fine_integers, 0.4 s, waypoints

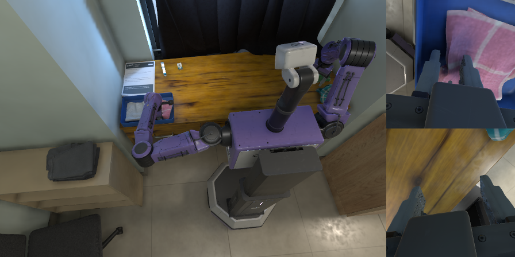R 443 -394 164, 0 0 -100, -71 -71 0, 80. L 380 511 30, 13 -1 -99, 99 0 13, 30. Base. Camera -342 318 1179, 47 0 -88, -8 -100 -4
44324,-39376,16386,28992,-12015,10,7957,38039,51092,3019,21510,21475,1378,3024,0,0,0

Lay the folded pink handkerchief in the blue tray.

44345,-39408,16358,28994,-12016,4,7957,39288,50068,8656,21990,21942,630,7024,21,0,3
